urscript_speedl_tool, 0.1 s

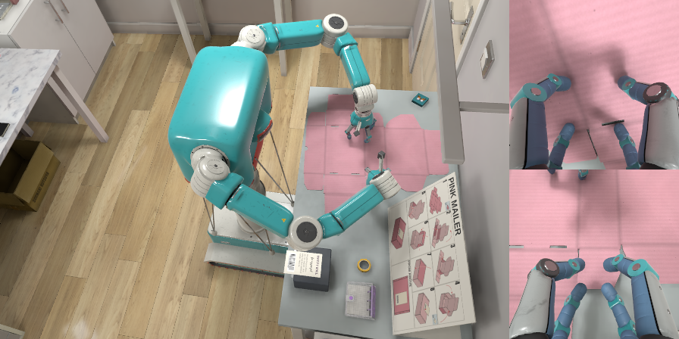R 265 1296 727, 6 82 56, 64 40 -66, 32, tips 0 -24 123, 24 0 123, 0 22 122, -22 0 122. L 244 1345 970, 0 100 0, -91 0 -41, 76, tips 0 45 124, 44 0 123, 0 -45 123, -46 0 123. Base. Camera 2160, -11 85 52, 99 12 0

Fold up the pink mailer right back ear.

speedl(in_tool([-0.089, 0.090, 0.081, -0.12, -0.11, -0.01]), a=5) # right
rq_move(186) # right
set_thumb([0.000, 0.000, 0.000]) # right
set_index([0.000, 0.000, 0.000]) # right
set_middle([0.000, 0.000, 0.000]) # right
set_ring([-0.023, 0.000, 0.010]) # right
speedl(in_tool([0.000, 0.000, 0.000, 0.00, 0.00, 0.00]), a=5) # left
rq_move(101) # left
set_thumb([0.000, 0.000, 0.000]) # left
set_index([0.000, 0.000, 0.000]) # left
set_middle([0.000, 0.000, 0.000]) # left
set_ring([0.000, 0.000, 0.000]) # left
set_base([0.000, 0.000, 0.00])
